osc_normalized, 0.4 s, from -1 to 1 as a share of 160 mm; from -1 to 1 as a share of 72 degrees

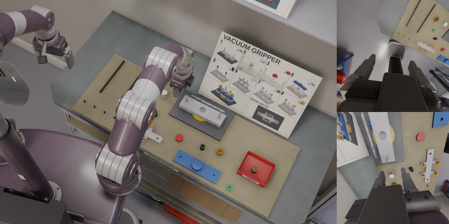R 526 -278 148, -1 -1 -100, -97 26 1, 46. L 396 143 370, 0 0 -100, 0 -100 0, 94. Base. Camera -349 -407 1627, 46 9 -88, 25 -97 3

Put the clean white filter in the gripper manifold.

[0.220, 0.386, -0.274, 0.000, 0.000, 0.000, 0.02, 0.000, 0.003, 0.000, 0.000, 0.000, 0.000, -1.00, 0.000, 0.000, 0.000]
